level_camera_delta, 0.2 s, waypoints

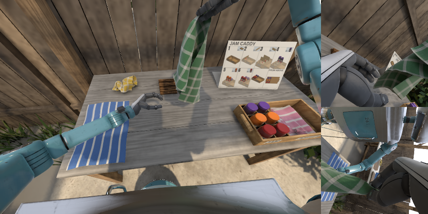R 117 103 397, -68 67 30, -41 -1 -91, 0, tips 14 43 123, 22 48 125, 4 46 125. L -4 437 362, 100 0 -7, -7 0 -100, 39, tips 15 -20 125, 21 -74 125, 4 -74 126. Base. Camera 1393, 0 80 60, 100 0 0

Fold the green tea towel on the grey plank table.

R500500500500500500501t506531483i496477487m500490493 L519498505500500500493t500497500i500502501m500503500 B500500500
